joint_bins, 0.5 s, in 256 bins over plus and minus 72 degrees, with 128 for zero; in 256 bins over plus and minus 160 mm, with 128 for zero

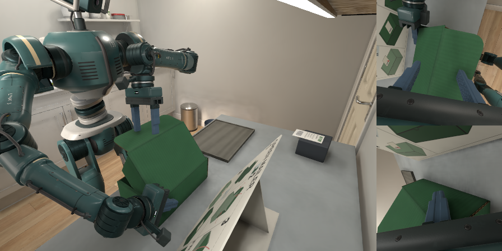R joints 61 32 -78 47 134 -65 -8, 573 -147 58, 2 82 -56, 0 -56 -83, 0. L joints 85 4 -78 89 76 -89 -8, 445 -102 247, 17 -21 -96, -98 1 -17, 70. Torso joints 485. Base. Camera 853 -456 517, -52 73 -45, 82 58 -1

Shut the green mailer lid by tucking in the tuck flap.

128 128 128 127 128 128 128 0 120 130 121 132 121 134 131 163 129 128 128 128
